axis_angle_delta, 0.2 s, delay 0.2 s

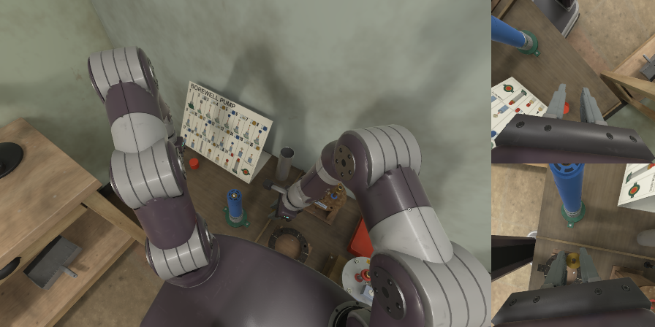R 316 62 188, -5 33 -94, 99 17 1, 27. L 307 437 247, -14 -7 -99, -42 91 0, 29. Base. Head 24 56. Camera 7 31 923, 51 23 -83, 41 -91 0

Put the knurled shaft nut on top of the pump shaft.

right position: -1.3 8.2 4.9; rotation: 0.53 0.30 0.79 0.9; gripper: 2.3
left position: 0.0 0.0 0.0
base: 0.0 0.0 0.0
